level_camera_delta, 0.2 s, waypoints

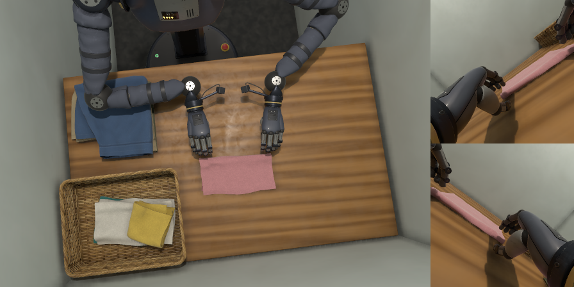R -27 1131 98, 14 74 -65, 15 -67 -73, 39, tips 15 20 124, 21 74 125, 4 74 125, -13 75 121, -27 77 109. L 178 1130 110, -5 74 -67, 5 67 74, 40, tips 15 -20 124, 21 -74 125, 4 -74 125, -13 -75 122, -27 -76 109. Base. Camera 1169, 0 100 10, 100 0 0

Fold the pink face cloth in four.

R499500507500500500501t500500500i500500500m500500500r500500500 L500500507t500500500i500500500m500500500r500500500l500500500 B500500500
